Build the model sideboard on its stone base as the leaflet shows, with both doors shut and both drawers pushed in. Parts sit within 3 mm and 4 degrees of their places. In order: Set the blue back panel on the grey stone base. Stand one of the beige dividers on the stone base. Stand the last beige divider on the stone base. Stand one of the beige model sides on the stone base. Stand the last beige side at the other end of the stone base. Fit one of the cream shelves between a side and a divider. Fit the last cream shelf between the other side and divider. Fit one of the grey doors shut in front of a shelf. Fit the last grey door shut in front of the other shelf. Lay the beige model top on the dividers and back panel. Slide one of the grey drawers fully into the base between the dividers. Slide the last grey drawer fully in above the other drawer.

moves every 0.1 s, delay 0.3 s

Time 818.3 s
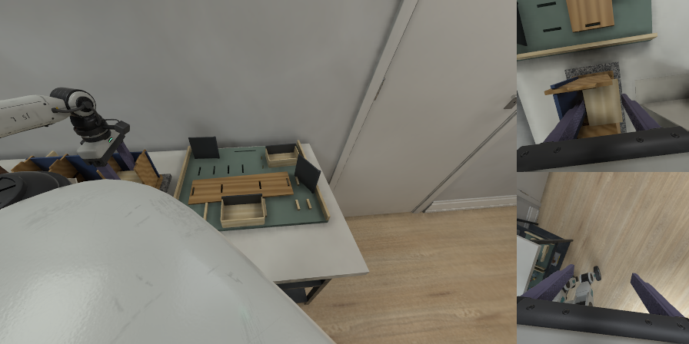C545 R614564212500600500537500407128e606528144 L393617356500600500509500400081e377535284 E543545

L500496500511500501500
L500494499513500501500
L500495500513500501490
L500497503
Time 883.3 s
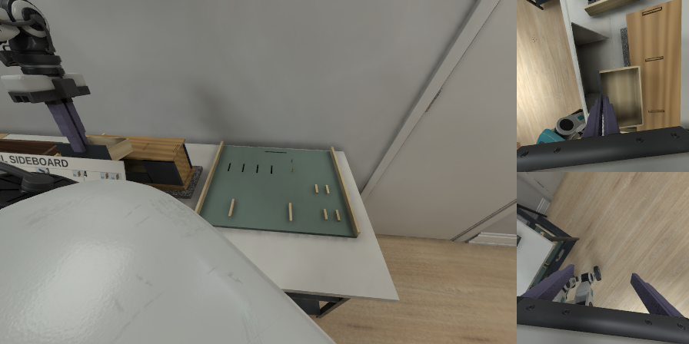C545 R614564212500600500537500407128e606528144 L385577347498597474507526596004e384508289 E543545

L501501499
L500510496500501499500
L499520492499501499500
L500526492
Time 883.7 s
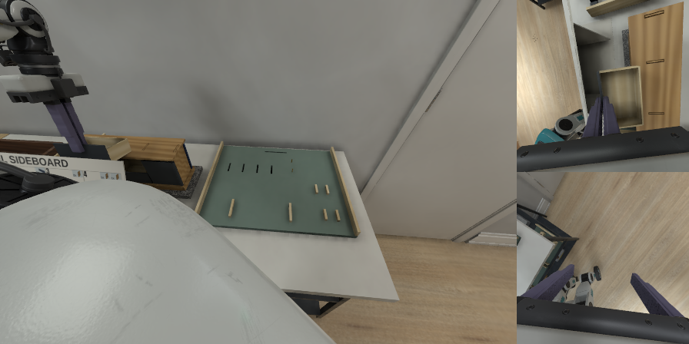C545 R614564212500600500537500407128e606528144 L385577346498597475507525596004e384508288 E543545

L500528493
L500528494e496508497
L499527496501500500500
L500522502503501500500
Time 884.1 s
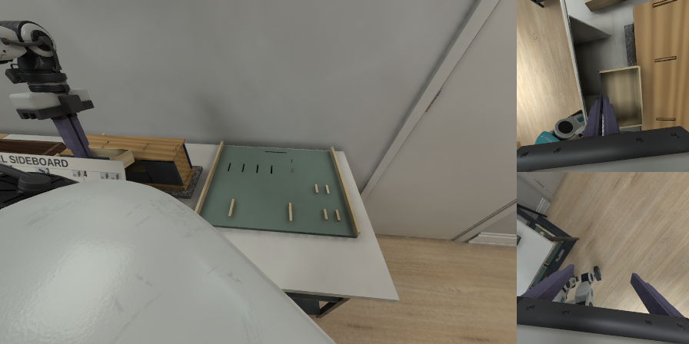C545 R614564212500600500537500407128e606528144 L385588343498596473508527596004e383510287 E543545

L501516506506501500500
L501513508507500499500
L500511508507500499500
L500507508
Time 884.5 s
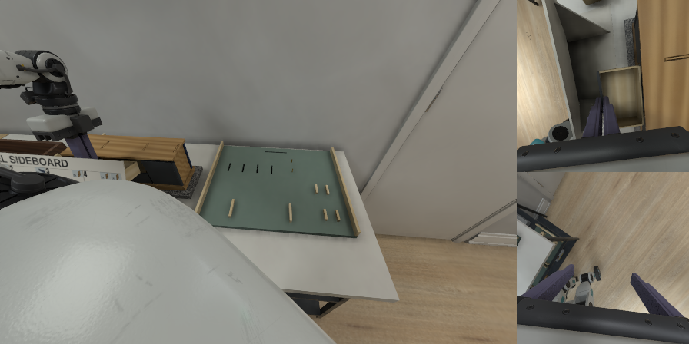C545 R614564212500600500537500407128e606528144 L385598343498597478509522597004e382512286 E543545

L501503508502500500500
L501502509
L501501509501500500500
L501501511502500500500
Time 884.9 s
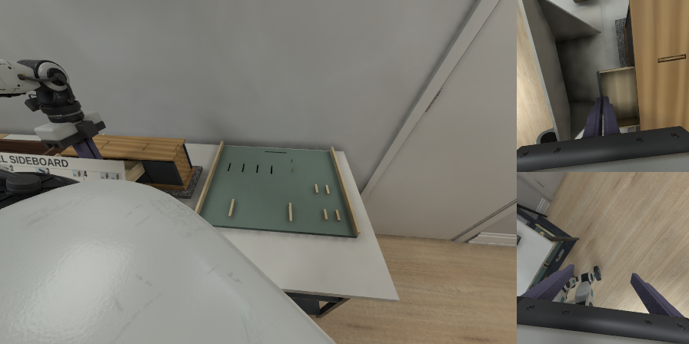C545 R614564212500600500537500407128e606528144 L385602347499599484509516598004e381514286 E543545

L501501513
L501502515502500500500
L501503515503500500500
L501506513508500499500
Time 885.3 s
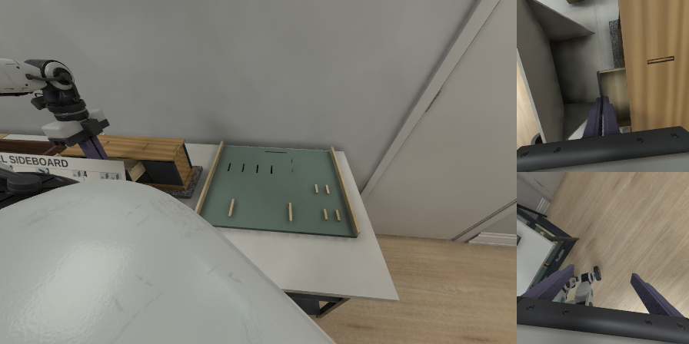C545 R614564212500600500537500407128e606528144 L385603352499599486509514599004e382515289 E543545

L501509511513500499500
L501508510516500499500e493503477
L501506510515500499500
L501504506509500499500
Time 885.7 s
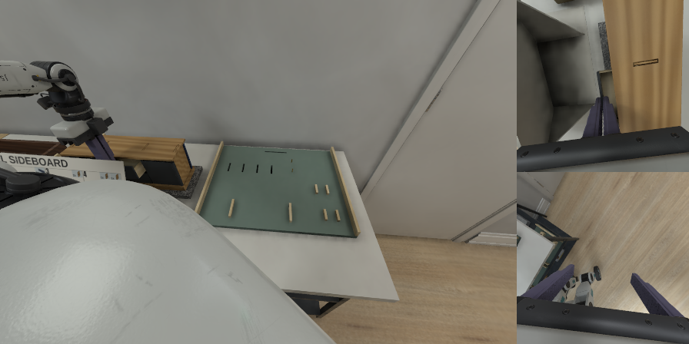C545 R614564212500600500537500407128e606528144 L386605358500600498509502600004e381516288 E543545

hold
hold
L500500500500500500510
L500500500500500500508
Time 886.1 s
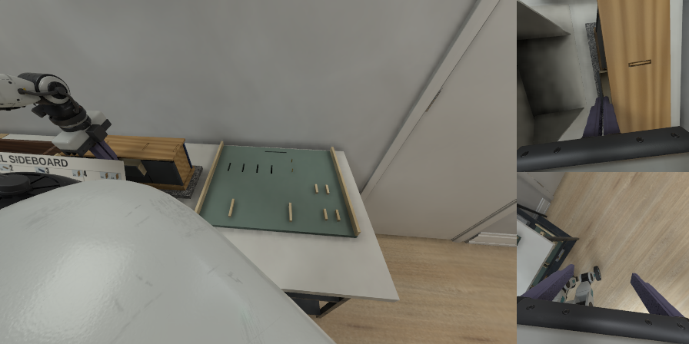C545 R614563212500600500537500407128e606528144 L386607360501599512508488599004e379516281 E543545

hold
hold
L500499500
L500493499
L500486498
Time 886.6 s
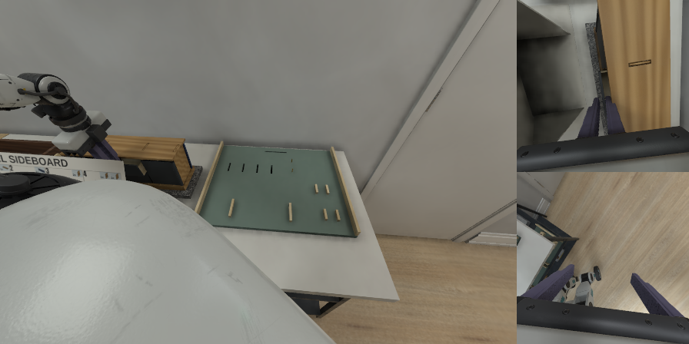C545 R614563212500600500537500407128e606528144 L386607360501599512508488599012e379516281 E543545

L500485498
L500487497499501500500
L499490492493508500500
L498494487488516501500
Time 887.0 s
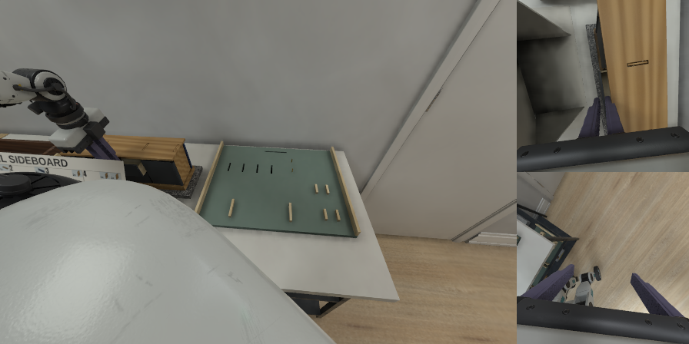C545 R614563212500600500537500407128e606528144 L386603360501599512508488599012e380515280 E543545

L499498491491523501500
L500499497497528501500e498507502
L500500499500534500500
L500501499500539500500
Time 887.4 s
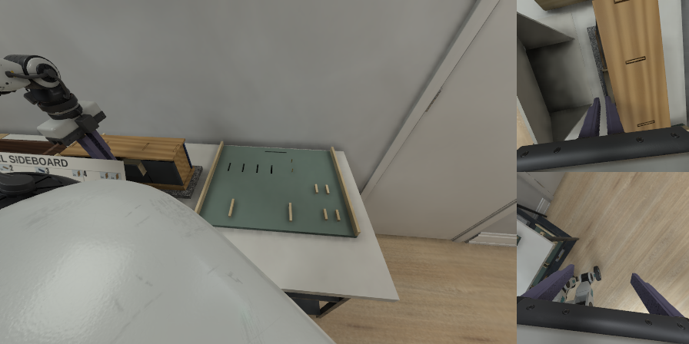C545 R614563212500600500537500407128e606528144 L386599356501600501526499597012e380514283 E543545

L500500500500542500500
L500500500500543500500
L500500500500543500500e498507498
L500501499500541500500
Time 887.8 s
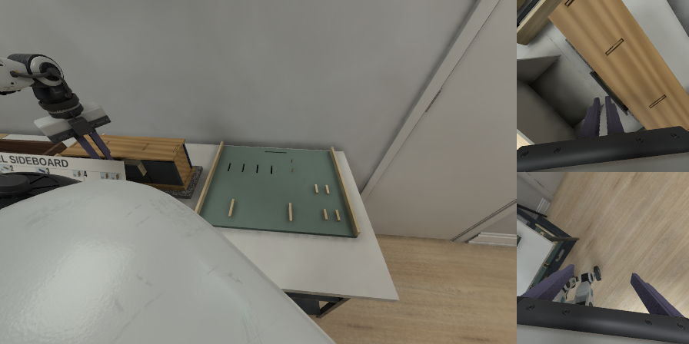C545 R614564212500600500537500407128e606528144 L386600356500600499572500569012e380517283 E543545

L500501499500535500500
L500501500500528500500
L500506500501516500500
L500513500e498506498
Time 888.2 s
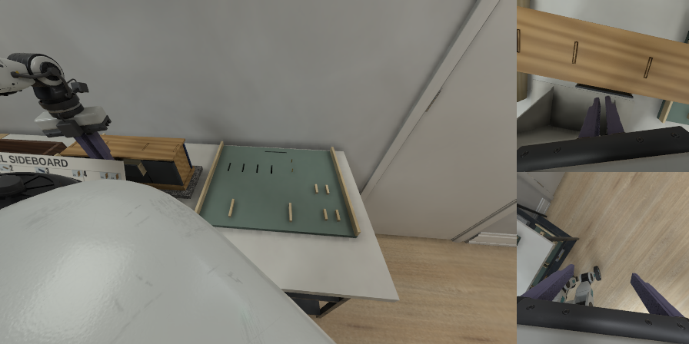C545 R614563212500600500537500407128e606528144 L386600355500600499599500513012e379519282 E543545

L500518500501500500500
L500521500502500500500
L500520500502500500500
L500517502502500500500
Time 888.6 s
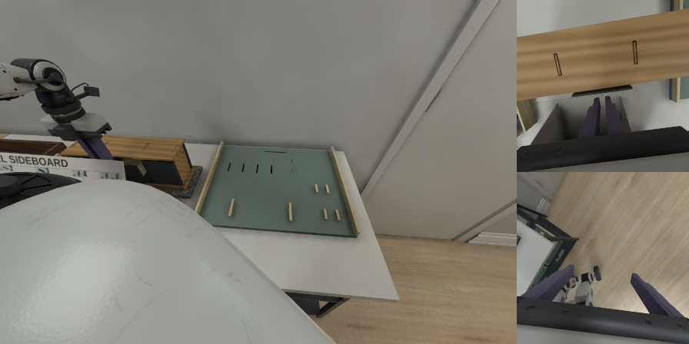C545 R614564212500600500537500407128e606528144 L386604355500600500600500492012e378521282 E543545

L501511508505500499500
L501505514508500499500
L501501516509500500500
L501500515509500500500
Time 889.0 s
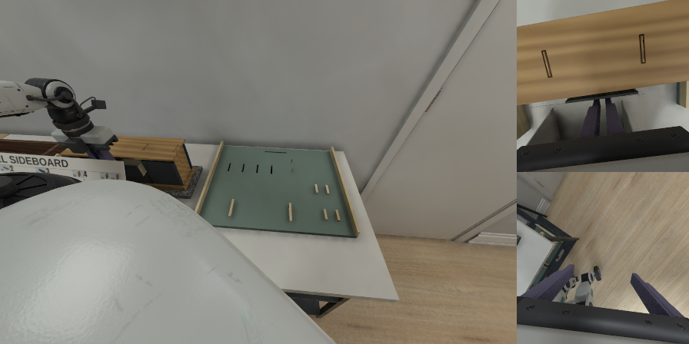C545 R614564212500600500537500407128e606528144 L386612356500600504600500492012e378523282 E543545

L501500509
L500500503
hold
hold
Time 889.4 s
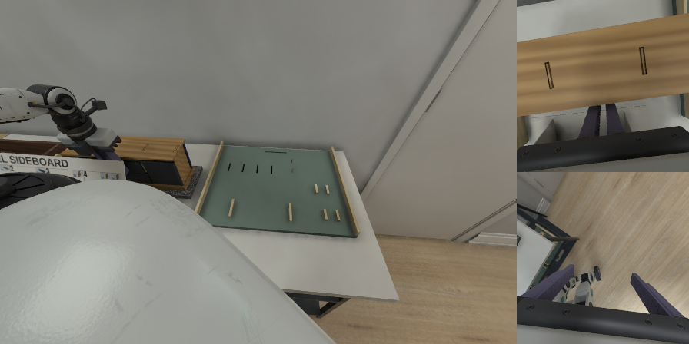C545 R614564212500600500537500407128e606528144 L386613362501599516600501492012e378524280 E543545

L499497494498500499500
L499492489496499499500e499501495
L499482489494499500500
L500472492494500501500
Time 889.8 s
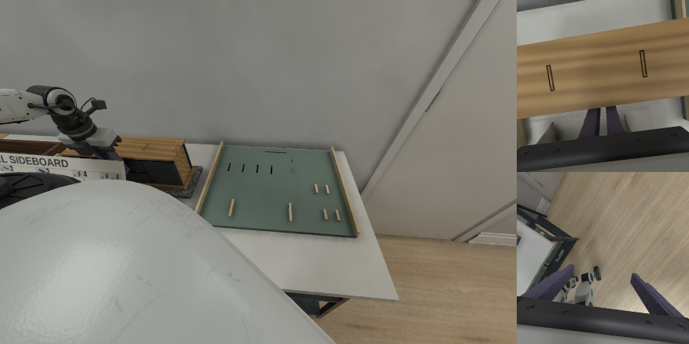C545 R614564212500600500537500407128e606528144 L386613362501599516600500492012e378524280 E543545

L499465492493500501500
L499460491492500500524
L499463492494500500500
L499469493497500500540e501495498
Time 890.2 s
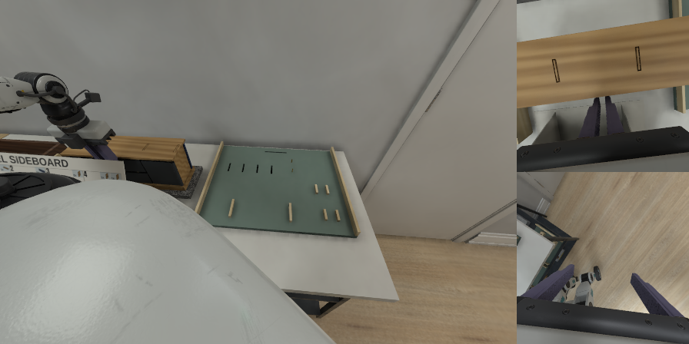C545 R614564212500600500537500407128e606528144 L386603358501600508600500493012e378521280 E543545

L500473492498500500540
L500475492499500500540
L499476492500500500536
L499477492500500500540
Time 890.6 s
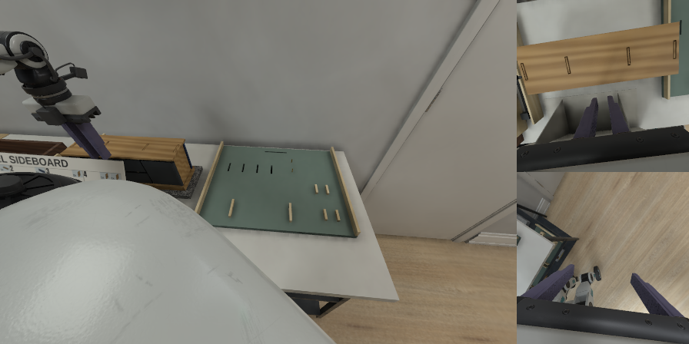C545 R614564212500600500537500407128e606528144 L385587355501600501600500493044e379517279 E543545

L500482494500500500540
L500487496500500500540
L500494498499500500533
hold
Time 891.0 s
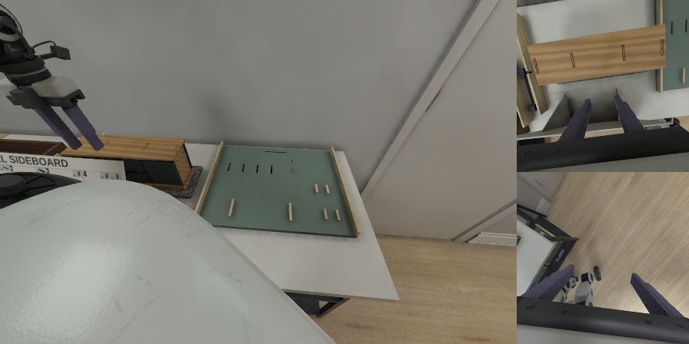C545 R614564212500600500537500407128e606528144 L385577351500600501600500493056e379514276 E543545

hold
hold
L500500500
hold
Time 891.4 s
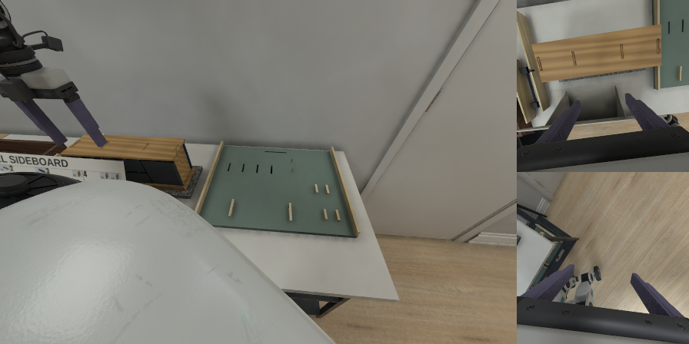C545 R614564212500600500537500407128e606528144 L385574350500600500600500493100e379513276 E543545

hold
hold
hold
hold
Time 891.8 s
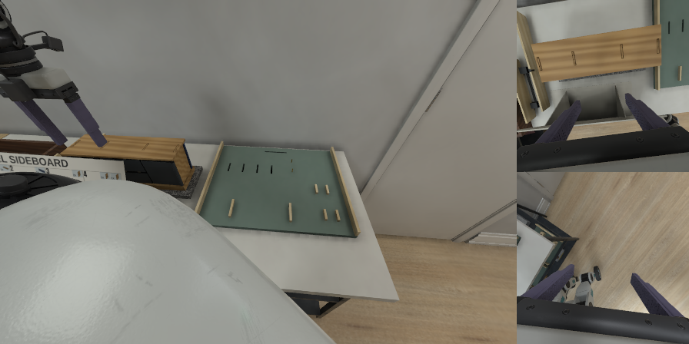C545 R614564212500600500537500407128e606528144 L385574350500600500600500493100e380513276 E543545

hold
hold
hold
hold
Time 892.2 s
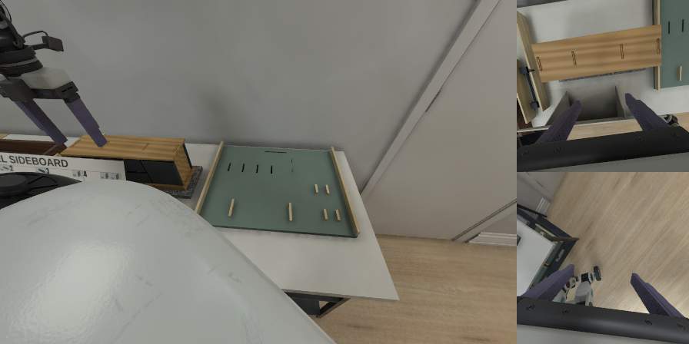C545 R614564212500600500537500407128e606528144 L385574350500600500600500493100e380513276 E543545

done
